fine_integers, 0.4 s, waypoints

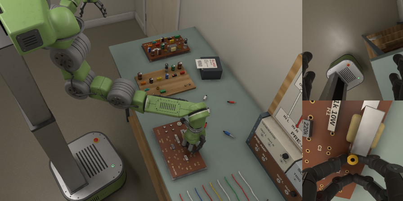R 397 -576 44, 0 -8 -100, 100 4 0, 12, tips 18 -14 146, 18 14 146, -18 6 143, -18 -6 143. L 441 446 191, 0 0 -100, 80 -60 0, 126, tips 18 74 147, 18 -74 147, -18 -74 147, -18 74 147. Base. Camera -103 -962 1124, 36 52 -77, 82 -58 -1
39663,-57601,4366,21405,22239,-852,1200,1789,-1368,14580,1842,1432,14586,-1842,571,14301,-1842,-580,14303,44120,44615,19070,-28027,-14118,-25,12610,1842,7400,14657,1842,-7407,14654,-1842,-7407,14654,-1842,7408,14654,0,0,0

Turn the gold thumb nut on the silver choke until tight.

38288,-56990,4479,29025,11099,-1165,7,1764,-914,14446,1842,696,14348,-1842,25,14083,-1842,-36,14084,44083,44626,19085,-28036,-14123,-22,12610,1842,7400,14657,1842,-7408,14653,-1842,-7408,14653,-1842,7407,14654,12,1,-1
